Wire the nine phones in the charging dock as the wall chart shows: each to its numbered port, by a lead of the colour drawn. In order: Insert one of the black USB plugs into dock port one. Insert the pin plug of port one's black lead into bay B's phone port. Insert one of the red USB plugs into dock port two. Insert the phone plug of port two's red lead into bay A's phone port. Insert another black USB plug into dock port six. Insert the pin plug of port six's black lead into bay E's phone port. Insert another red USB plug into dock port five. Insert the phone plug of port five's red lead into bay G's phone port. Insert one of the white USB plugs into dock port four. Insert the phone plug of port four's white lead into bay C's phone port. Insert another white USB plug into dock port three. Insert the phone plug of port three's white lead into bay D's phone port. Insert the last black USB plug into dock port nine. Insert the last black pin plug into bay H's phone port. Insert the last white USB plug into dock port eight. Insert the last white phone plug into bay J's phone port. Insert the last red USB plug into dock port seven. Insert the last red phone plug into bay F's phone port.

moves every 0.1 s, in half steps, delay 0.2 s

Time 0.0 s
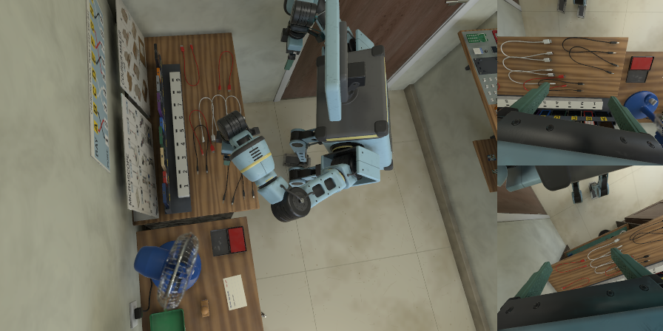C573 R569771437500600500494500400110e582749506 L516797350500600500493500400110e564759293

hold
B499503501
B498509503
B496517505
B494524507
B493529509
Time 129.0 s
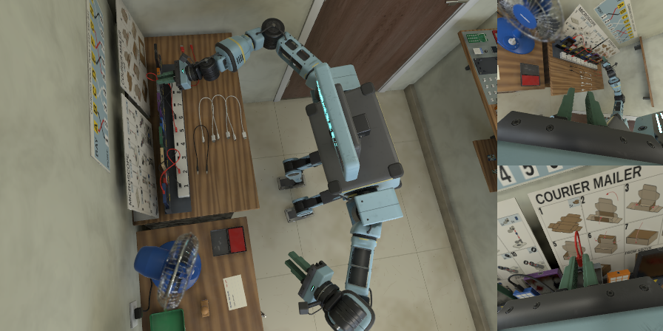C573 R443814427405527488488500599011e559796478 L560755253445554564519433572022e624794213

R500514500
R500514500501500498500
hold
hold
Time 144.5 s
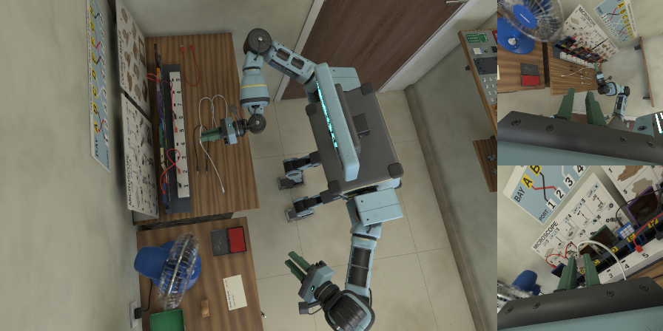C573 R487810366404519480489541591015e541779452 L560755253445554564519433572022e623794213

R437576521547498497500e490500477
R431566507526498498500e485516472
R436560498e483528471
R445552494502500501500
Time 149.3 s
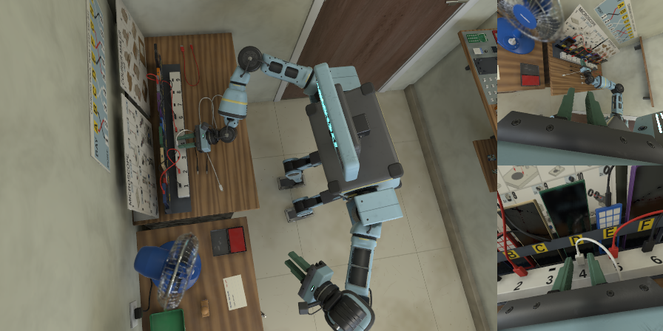C573 R468845372405529488487499599027e536790444 L560755253445554564519433572022e624794213

R595468495492514485500e502476501
R588472478487528468500e491472466
R568478461482538457500e484476440
R547488448479542449500
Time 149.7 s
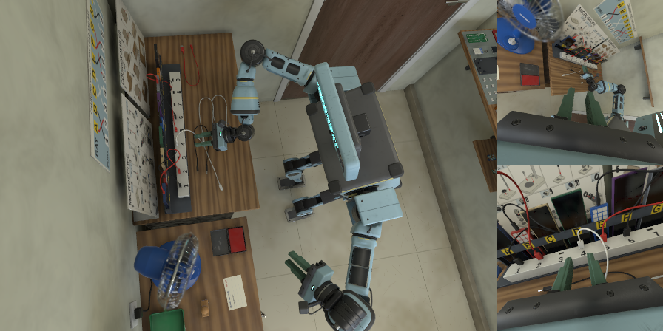C573 R487838371408539495498507600027e537785444 L560754253445554564519433572022e624794213

R534490443476544447500
R532492442472544445500
R533492441470544446500
R533490441467542447500
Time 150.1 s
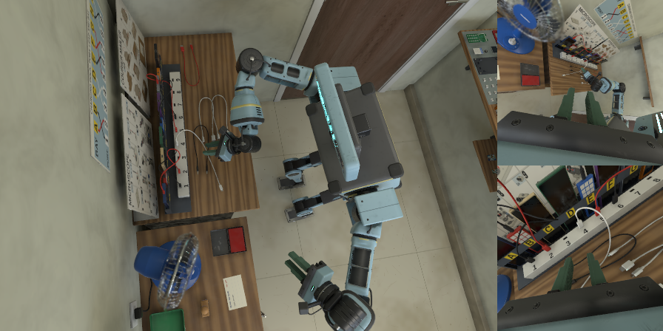C573 R496836359431571511534519592027e533784430 L560755253445554564519433572022e624794213

R531490440466538448500
R531488440466536448500
R531488440462536447500
R531486440462536447500e499520479
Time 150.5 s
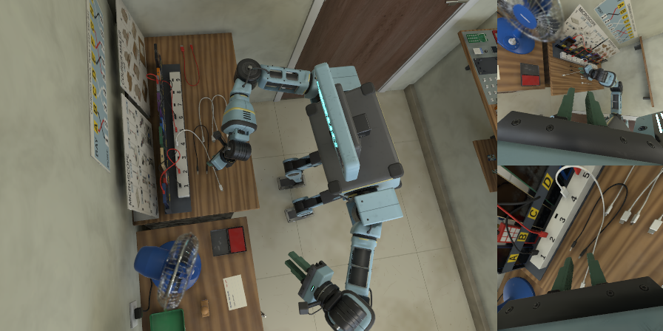C573 R503834346466594505566520572027e532787420 L560755253445554564519433572022e624794213

R531488440461534448500e499524484
R530494439462532451500e499534484
R525524448469524459500e500548491
R518556462477518470500e502558496
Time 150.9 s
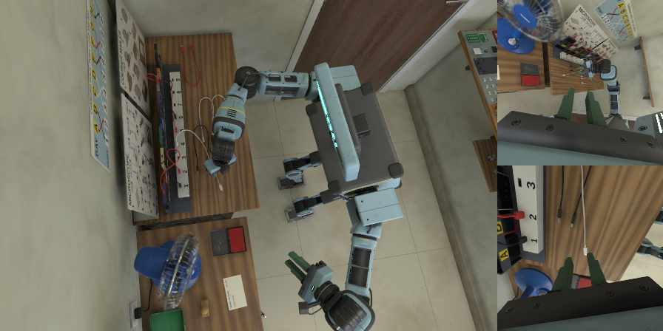C573 R509831333502598480588508548027e532793416 L560755253445554564519433572022e624794213

R512572477487510482500e504554502
R506570489
R505564496
R502552496
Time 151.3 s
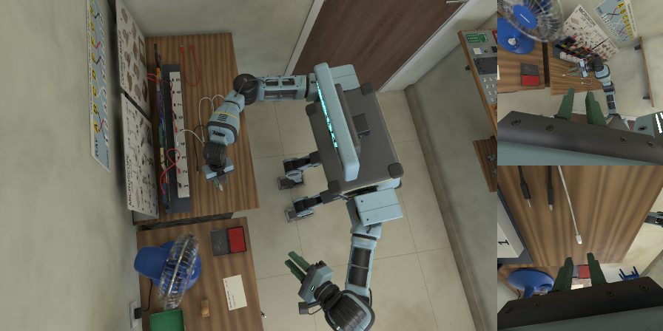C573 R512845327514594469592499540027e532804415 L560755253445554564519433572022e624794213

R501532498
R500512500
R500502500
hold
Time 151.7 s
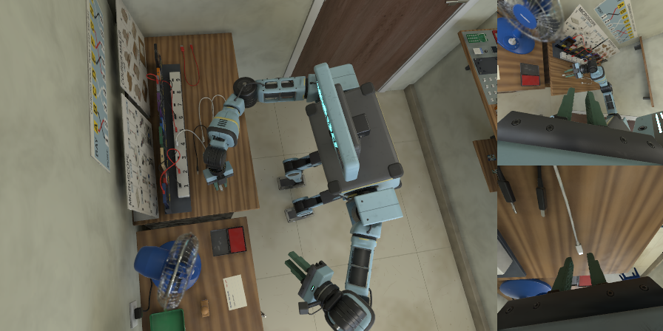C573 R512852327514594469592499540027e533808415 L560755253445554564519433572022e624794213

hold
R499510506505500503500
R496524512511498506500
R497530510509496505500
R500528504505498503500
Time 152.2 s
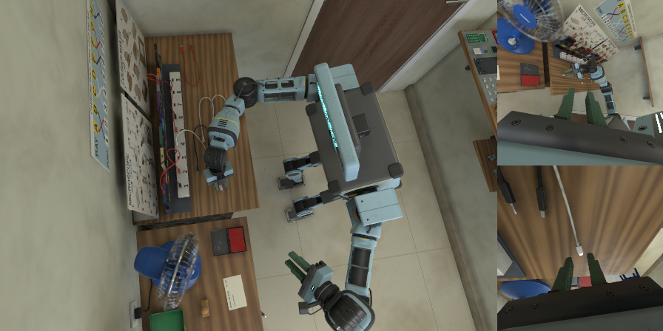C573 R512854328513595471592500540027e533808415 L560755253445554564519433572022e624794213

R501522503
R500514500
R500508500
hold
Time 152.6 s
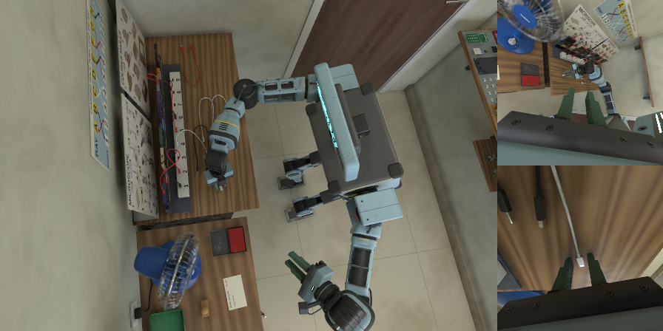C573 R512859328512596475591500541026e533810414 L560755253445554564519433572022e624794213

hold
R500504500500500500473
R500500500
hold
hold
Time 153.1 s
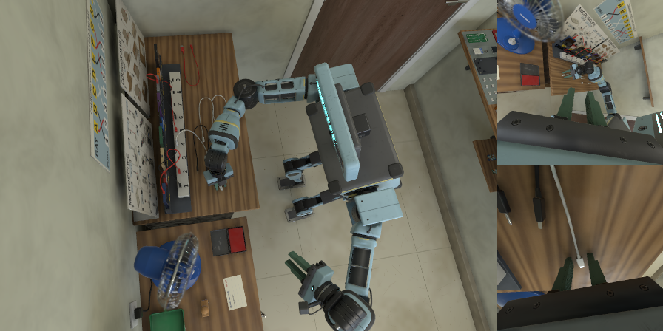C573 R512859329511596475591500541016e533810414 L560755253445554564519433572022e624794213

hold
hold
hold
R500472500
R496444503501498503500e494466499
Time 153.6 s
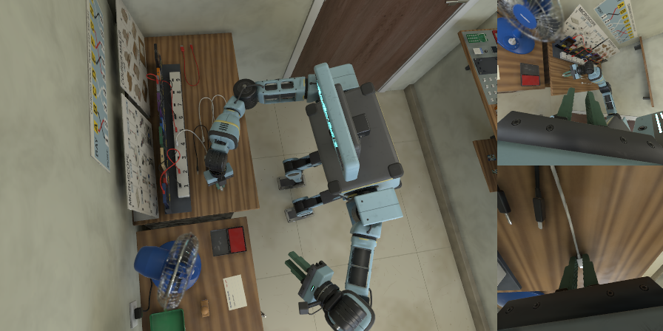C573 R512859328511596475591500541011e533810414 L560755253445554564519433572022e624794213

R485418508505490516500e492442503
R470406514508482531500e493434501
R455414522512474547500e495434509
R443430527513466557500e497438514
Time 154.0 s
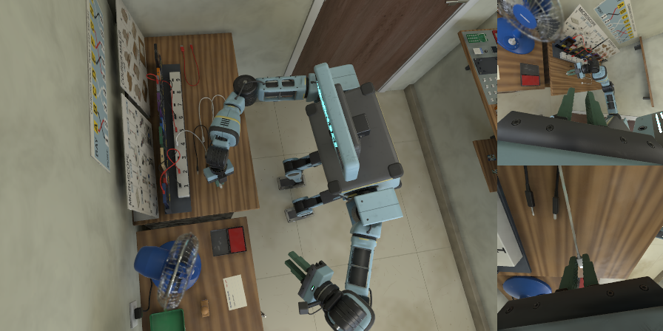C573 R509843330501598478588509547011e532800415 L560755253445554564519433572022e624794213

R440442530516464560500e500448522
R437438530520464562500e502448519
R440438530525464560500e503454520
R441438528528466559500e505456521
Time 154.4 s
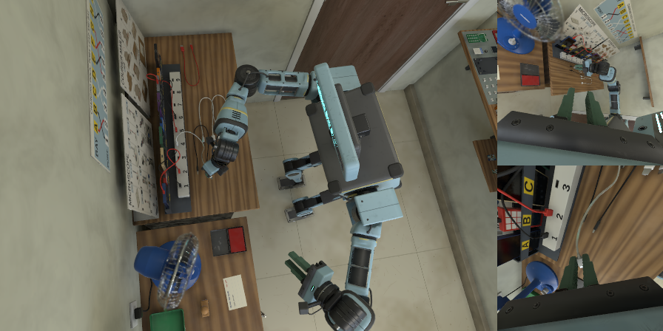C573 R496829337464592486562535570011e532788419 L560755253445554564519433572022e624794213

R441438526529466558500e506460523
R441434526530468559500e508460524
R443434527533470558500e509464527
R446434526536470557500e509464525
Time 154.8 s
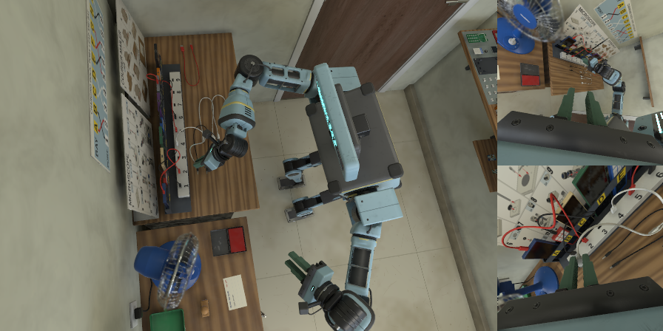C573 R484815343430571491525536590011e533778424 L560755253445554564519433572022e623794213

R446432526539472556500
R443438522539474554500
R432468514532480543500
R419500505520486531500
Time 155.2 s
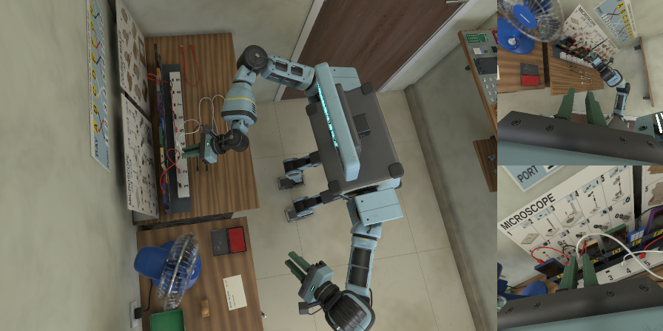C573 R472801348409540491495511599011e536772429 L560755253445554564519433572022e624794213

R422530498511492517500
R437546495
R463550494
R482544495
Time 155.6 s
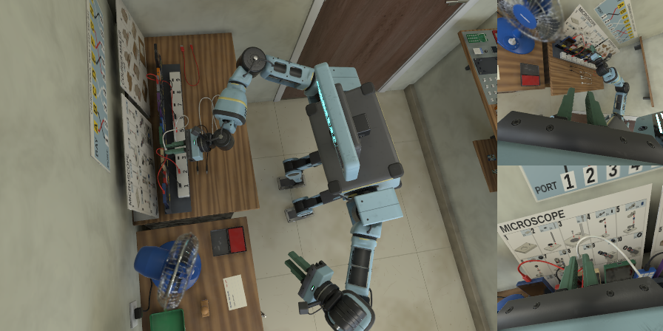C573 R456805349405528488487499599011e534777427 L560755253445554564519433572022e624794213

R494526499
hold
hold
hold
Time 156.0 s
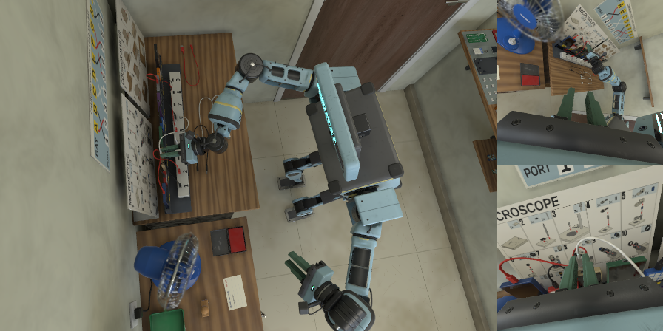C573 R453811348405528488487500599011e533781426 L560755253445554564519433572022e624794213

hold
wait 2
R501508498
R501516498499500502500e499504497
R501516498
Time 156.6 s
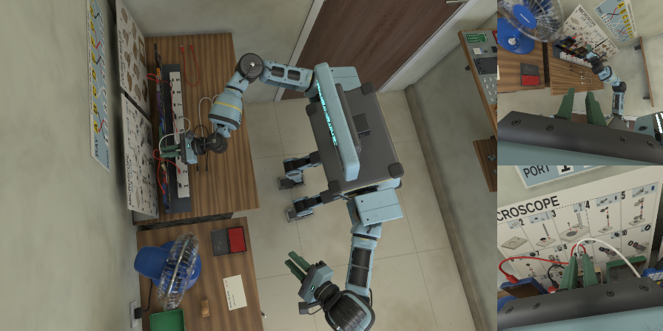C573 R454811348405528488487500599011e533781425 L560755253445554564519433572022e624794213

R500510500
R500510500
R500510500
R500512500
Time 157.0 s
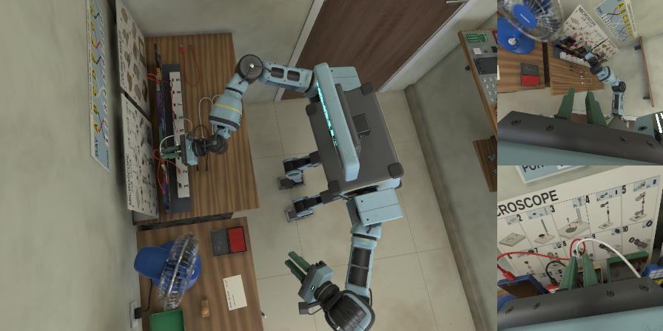C573 R454814348404527488488500599011e533782425 L560754253445554564519433572022e624794213

R500514500
R500514500
R500514500
hold
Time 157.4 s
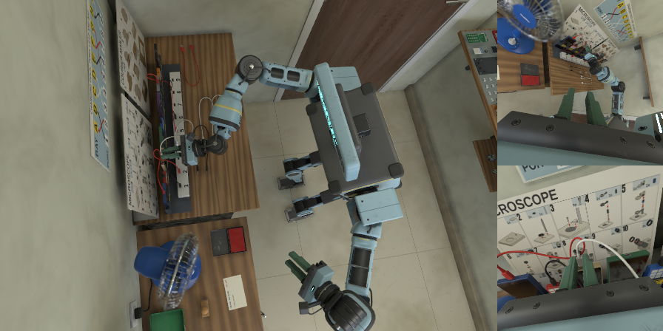C573 R454814348404526488488500599011e533783425 L560754253445554564519433572022e624794213

R500514500500500496500
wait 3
R500518500
R500522500
R500526500
R500530500
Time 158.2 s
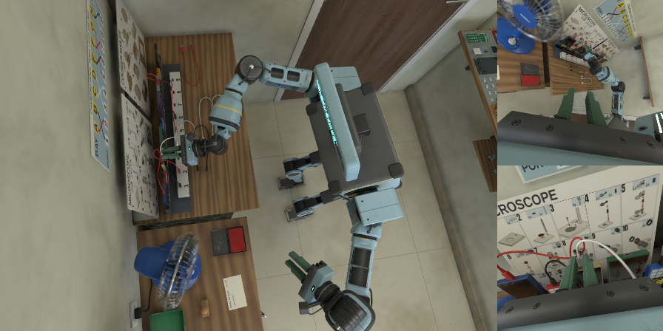C573 R454815348404525488488501599011e533783425 L560754253445554564519433572022e624794213

hold
hold
R500516500
R500510500
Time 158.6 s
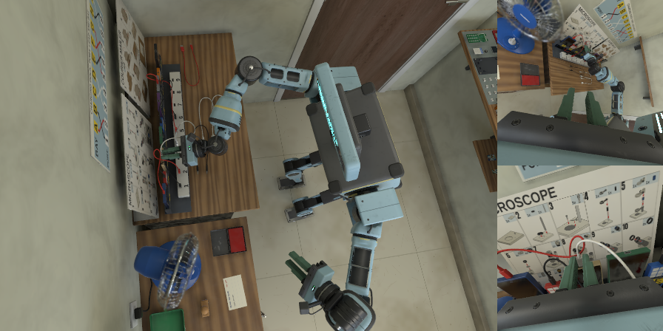C573 R454816348404525488488501599011e533784425 L560754253445554564519433572022e624794213

R500506500
R500504500
R500502500
hold
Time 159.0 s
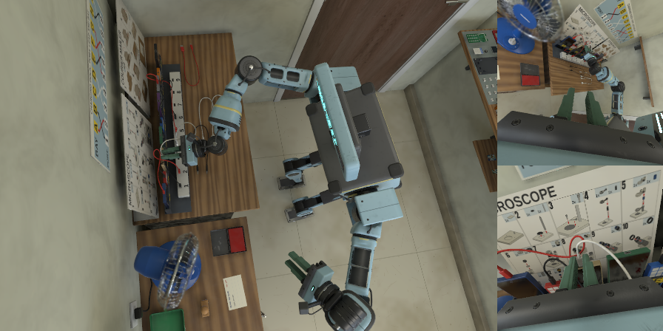C573 R454816348404526488488501599011e533783425 L560755253445554564519433572022e624794213

hold
R502502501500500500517
hold
hold
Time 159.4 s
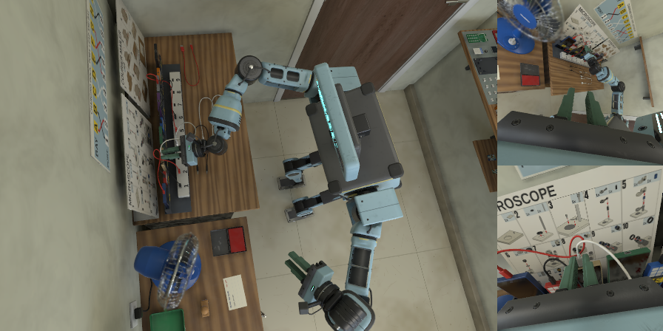C573 R453816348404527488488501599011e533783425 L560754253445554564519433572022e624794213

hold
hold
hold
R512496502
R534490504
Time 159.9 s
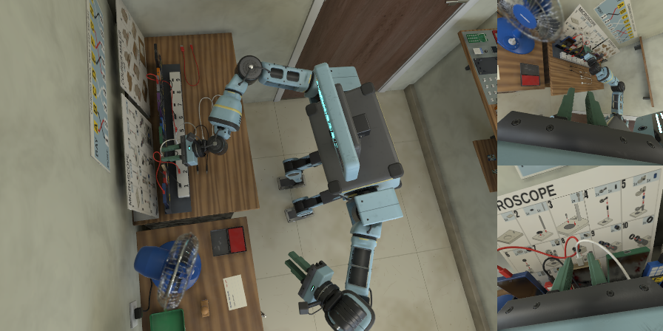C573 R454816348404527488488501599028e533783425 L560754253445554564519433572022e624794213

R561482509
R581476513e509470527
R594474515499500497500
R599476518497502496500
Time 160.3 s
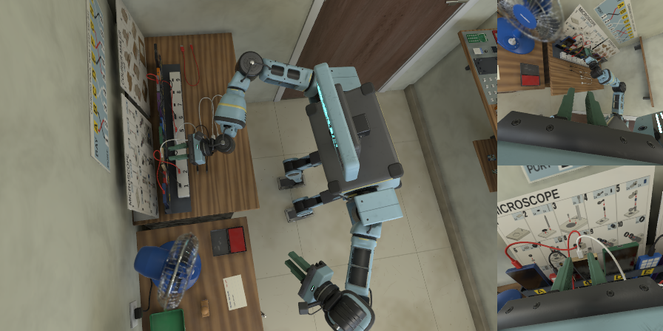C573 R466813350404527488487501599028e534780430 L560755253445554564519433572022e624794213

R599484527493510487500
R595500538485518472500
R579520548476526458500
R556536552472532449500
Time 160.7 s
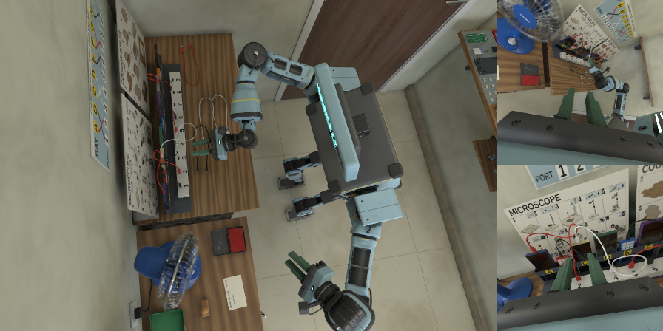C573 R487810355407536491494508600028e536776436 L560755253445554564519433572022e623794213

R539544552470536446500e505516530
R533544549470538446500e506518532
R534544547469538448500e508522540
R535542545468540449500
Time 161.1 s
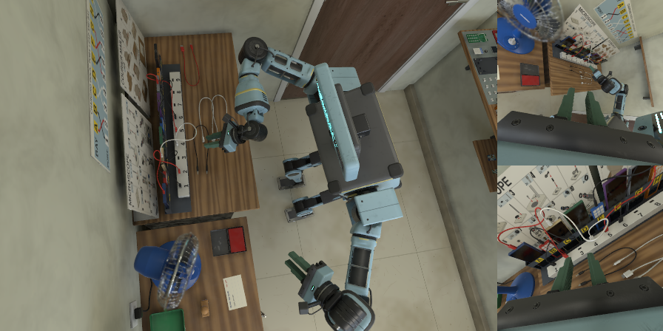C573 R497818366426567501525527593028e537780442 L560755253445554564519433572022e623794213

R536540543467540451500
R536538543467540451500
R535536541467542451500
R536534539468542454500
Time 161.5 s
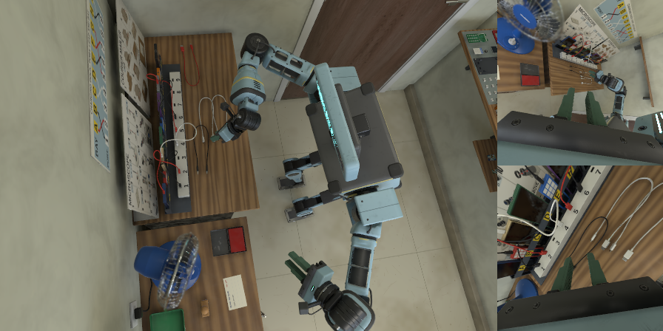C573 R505827375455589498561533573028e540786452 L560755253445554564519433572022e624794213

R536534539468544454500
R534532538468544454500
R533532535468544454500e540524561
R533534533468542457500
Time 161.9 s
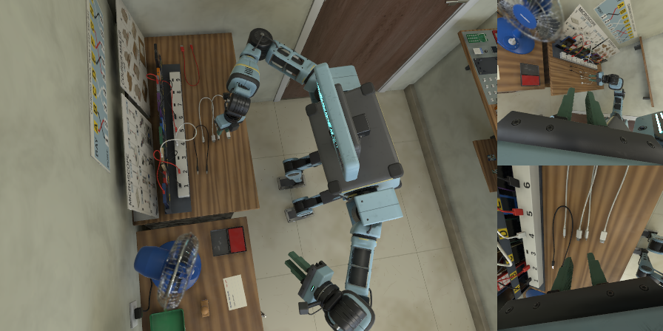C573 R513834383484597484589521541028e546793464 L560755253445554564519433572022e624794213

R527544525475534465500
R518562514483522476500
R510568503491512486500
R504558497
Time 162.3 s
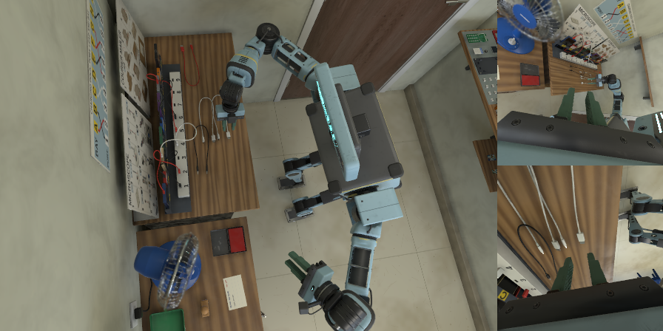C573 R519844388503594467599502514028e554799474 L560754253445554564519433572022e624794213

R502538496
R501518498
hold
hold
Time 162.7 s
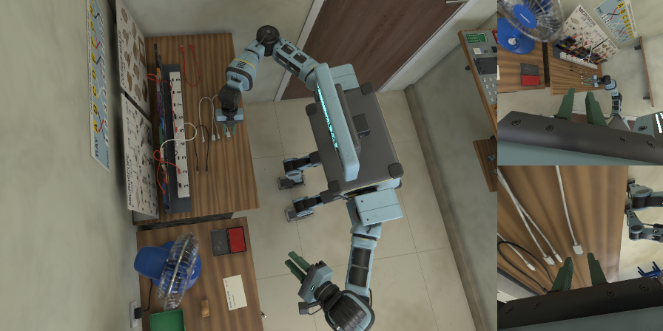C573 R519852388504594466599500512028e555802474 L560755253445554564519433572022e624794213

R497510505506494501500
R494522511512490502500
R497528510511492501500
R500528504506496501500
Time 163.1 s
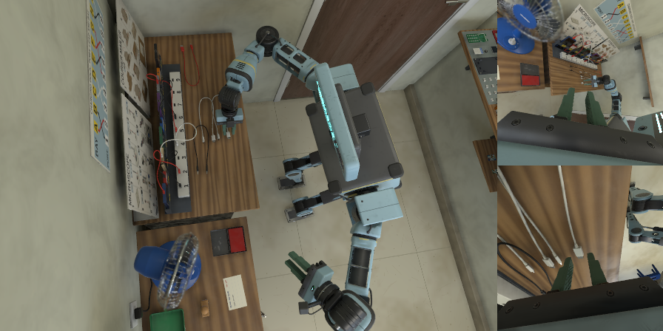C573 R519855389505595470599500516028e554803473 L560755253445554564519433572022e624794213

R499522502
R500514500
hold
hold
